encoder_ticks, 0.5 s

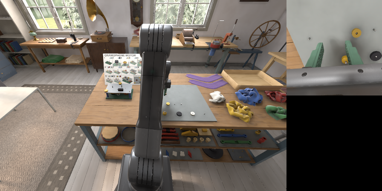R joints 4 41 80 0 59 -3, 581 -103 117, 0 1 -100, -2 -100 -1, 44. Torso joints 430. Base. Head 3 41. Camera -84 4 679, 75 3 -66, 5 -100 0
2097,2511,2959,2053,2721,2010,44,430,0,0,2048,2078,2518

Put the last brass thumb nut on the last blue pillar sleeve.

2179,2568,2963,2049,2661,1908,44,430,0,0,2048,2076,2518
